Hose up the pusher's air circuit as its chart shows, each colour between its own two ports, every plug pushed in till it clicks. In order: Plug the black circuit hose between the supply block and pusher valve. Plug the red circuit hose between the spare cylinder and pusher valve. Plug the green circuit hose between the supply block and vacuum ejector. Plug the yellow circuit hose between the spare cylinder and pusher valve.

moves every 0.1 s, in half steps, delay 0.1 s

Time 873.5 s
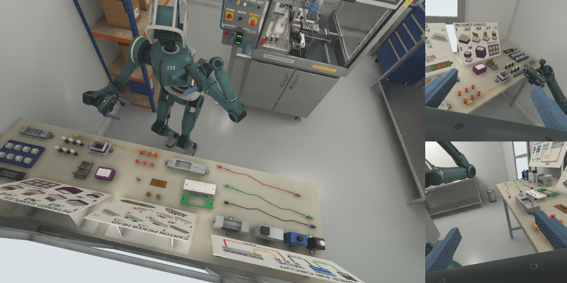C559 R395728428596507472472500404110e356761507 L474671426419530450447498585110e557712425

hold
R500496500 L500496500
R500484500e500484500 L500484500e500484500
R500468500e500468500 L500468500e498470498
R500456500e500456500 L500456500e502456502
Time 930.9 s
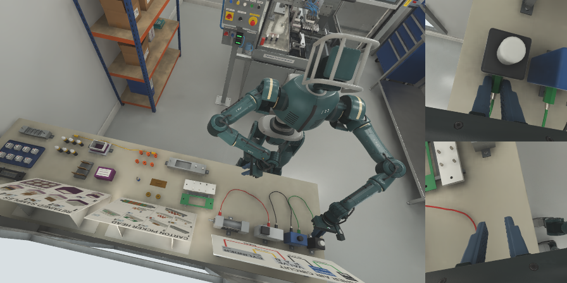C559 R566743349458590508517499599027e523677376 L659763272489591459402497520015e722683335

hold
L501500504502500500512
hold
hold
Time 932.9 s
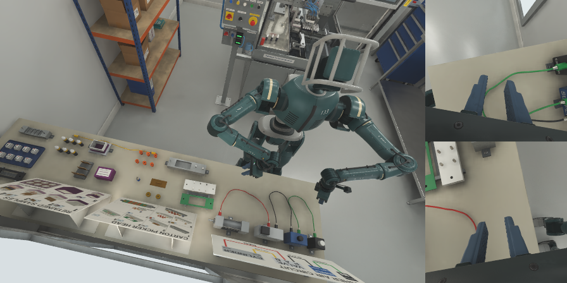C559 R567743349458590508517499599027e523677376 L670743317535592480452498412027e724674335

L510502553502454500500
L507502537502466500500
L504502522502480500500
hold
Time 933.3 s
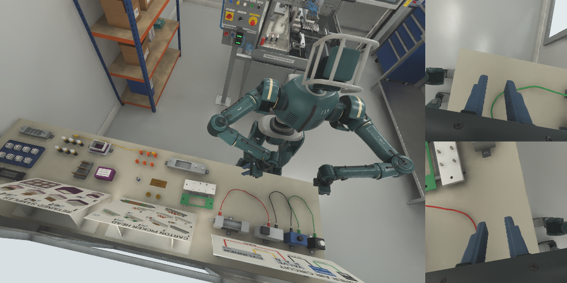C559 R567743349458590508517499599027e523677376 L672743328539592493482500402027e724676335

hold
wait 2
B500499500
B500497500
B500495500
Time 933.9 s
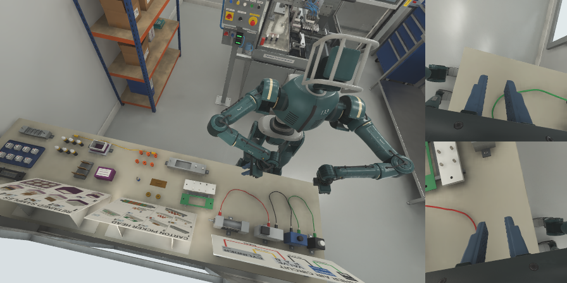C559 R566743349458590508517499599027e523677376 L672743328539592493484500401027e723676335

B500494500
B499493500
B499491500
B499490500
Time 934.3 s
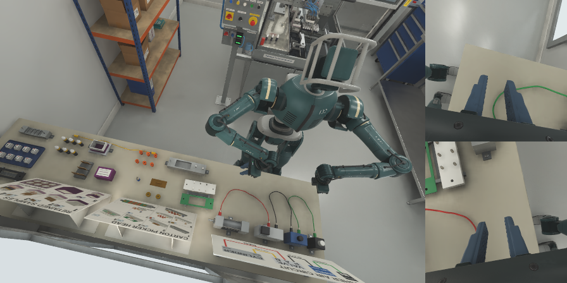C559 R564743350458590508517499599027e520677377 L669743329539592493483500401027e720676336

B500488500
B500487500
B499486500
B499484500
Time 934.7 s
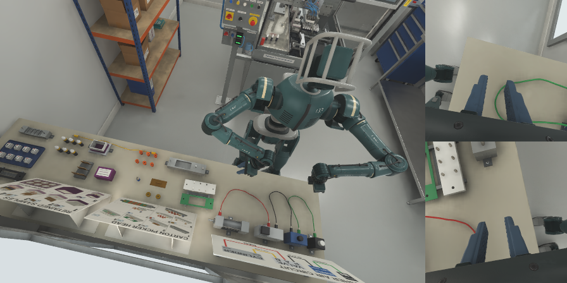C559 R558743351458590508517499599027e514677378 L664743330539592493483500401027e715676337

B499482500
B499481500
B499480499
B499479499
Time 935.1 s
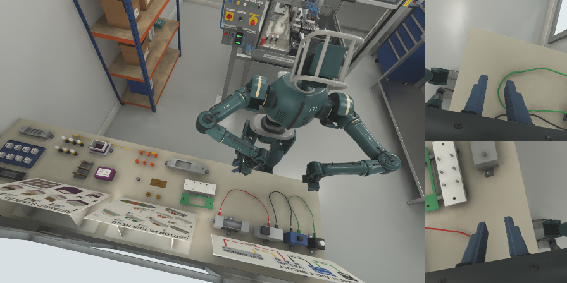C559 R551743353458590508517499599027e506677380 L656743332539592493483500401027e707676339

B498477500
B498476500
B499475500
B499474500
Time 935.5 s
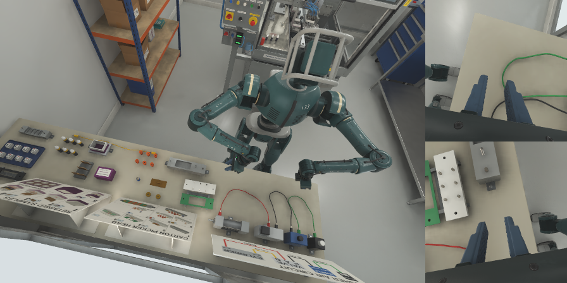C559 R541743356458590508517499598027e496677382 L646743334539592493483500401027e697676341

B498472500
B498472500
B498470500
B498469500
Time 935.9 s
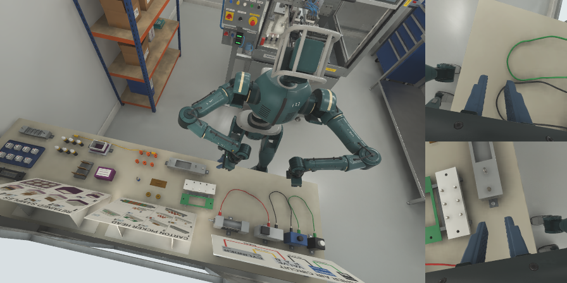C559 R529743358458590508517499599027e484677385 L634743337539592493483500401027e685676344

B498468499
B499467499
B499466500
B498465500
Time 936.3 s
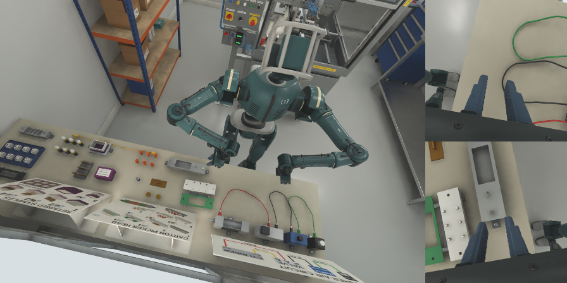C559 R515743362458590508517499598027e470677389 L621743340539592493483500401027e671676347

B497465500
B498464500
R500500500 B498463500
B498463499
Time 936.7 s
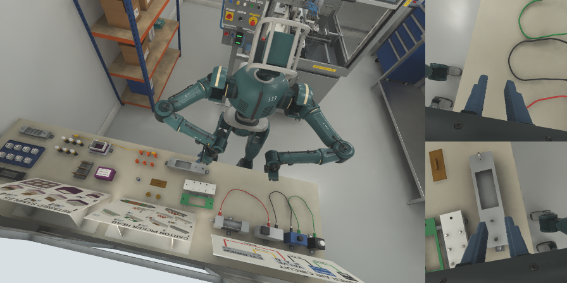C559 R500743365458590508517499598027e455677392 L606743344539592493483500401027e656676351

B498462499
B498461500
B498461500
B497461500
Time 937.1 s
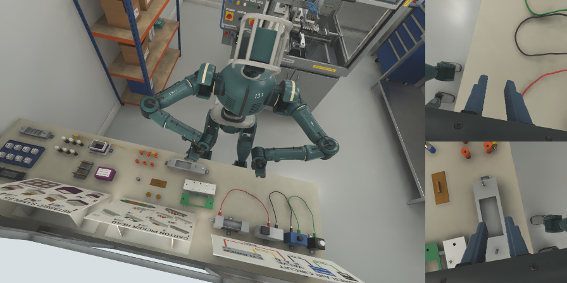C559 R484743369458590508517499598027e439677396 L589743347539592493483500401027e639676355

B497460499
B498459500
B498459500
B498459500
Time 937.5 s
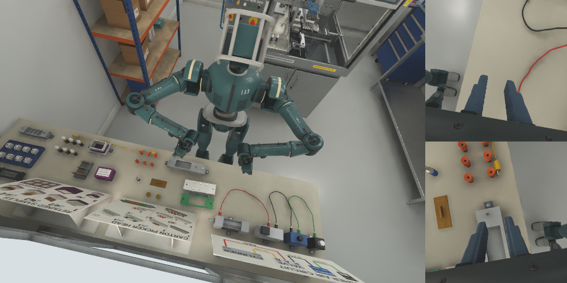C559 R467743373458590508518499598027e422677401 L572743351539592493483500401027e622676359

B497459499
B498459499
B498458500
B498458500
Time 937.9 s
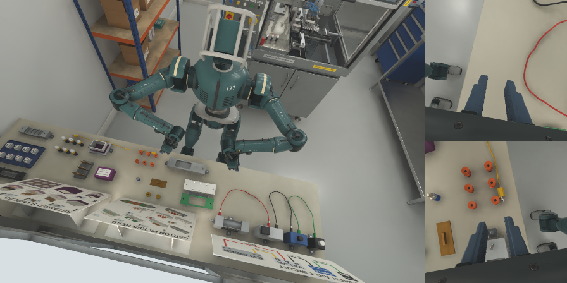C559 R449743378458590508518499598027e404677405 L554743356539592493483500402027e604676363

B497458500
B497459499
B498459500
B498459500
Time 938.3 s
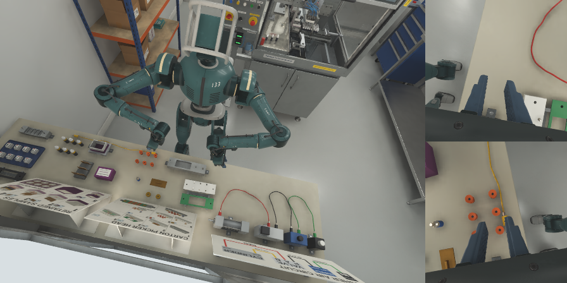C559 R432743382458590509518499598027e386677409 L537743360539592493483500402027e587676367

B498460500
B497460499
B497460499
B498460500
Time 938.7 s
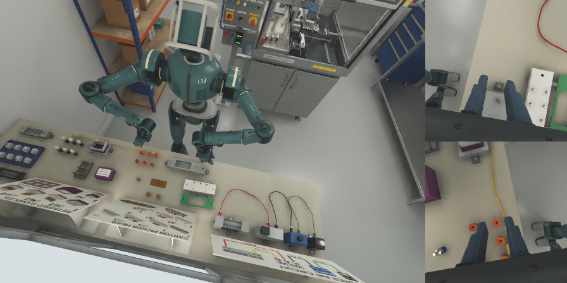C559 R414743386458590509518499598027e369677414 L519743364539592493483500402027e570676371

B498461500
B498462500
B498462499
B498463500
